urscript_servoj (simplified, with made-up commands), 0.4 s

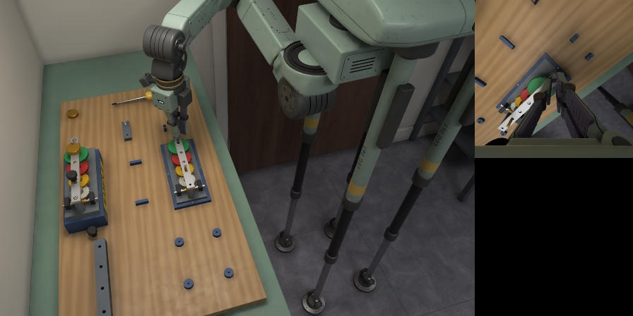R joints 86 109 -70 132 -63 91 98, 539 -76 94, 0 0 -100, -74 -67 0, 7. Torso joints 619. Base. Camera 634 658 791, -22 -63 -74, -95 33 1
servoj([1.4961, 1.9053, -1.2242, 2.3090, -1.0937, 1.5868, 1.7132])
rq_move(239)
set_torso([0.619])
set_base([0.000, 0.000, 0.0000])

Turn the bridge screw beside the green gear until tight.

servoj([1.4927, 1.9458, -1.2466, 2.2949, -1.0807, 1.5491, 2.6033])
rq_move(255)
